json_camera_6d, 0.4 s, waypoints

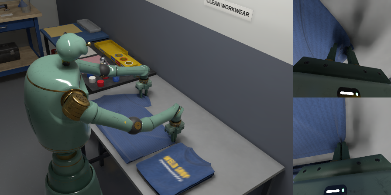R 161 253 1777, -2 84 54, 84 -28 47, 3. L -23 -14 2176, -2 83 56, 84 -29 46, 30. Base. Camera 1194, 3 -84 -55
{"right": {"position": [0.161, 0.253, 1.777], "rotation": [-0.550, -0.460, 0.698, 0.835, -0.282, 0.472], "gripper": 0.003}, "left": {"position": [-0.023, -0.014, 2.176], "rotation": [-0.547, -0.473, 0.690, 0.837, -0.291, 0.464], "gripper": 0.030}, "base": [0.000, 0.000, 0.000]}

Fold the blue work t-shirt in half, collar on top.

{"right": {"position": [0.161, 0.253, 1.778], "rotation": [-0.548, -0.460, 0.699, 0.836, -0.280, 0.471], "gripper": 0.003}, "left": {"position": [-0.027, -0.010, 2.177], "rotation": [-0.547, -0.473, 0.691, 0.837, -0.291, 0.463], "gripper": 0.025}, "base": [0.000, 0.000, 0.000]}
